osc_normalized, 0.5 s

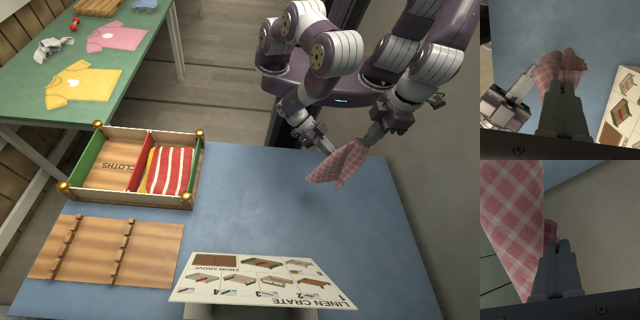R 327 59 1043, 46 79 -39, -86 51 2, 2. L 372 99 1190, 0 0 -100, 100 2 0, 2. Base. Camera 808 -234 1644, -56 -2 -83, -14 99 6

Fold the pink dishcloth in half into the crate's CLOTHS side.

[0.032, -0.069, 0.039, -0.347, -0.007, 0.036, 0.99, 0.052, 0.013, -0.030, -0.004, 0.008, -0.108, 1.00, 0.000, 0.000, 0.000]
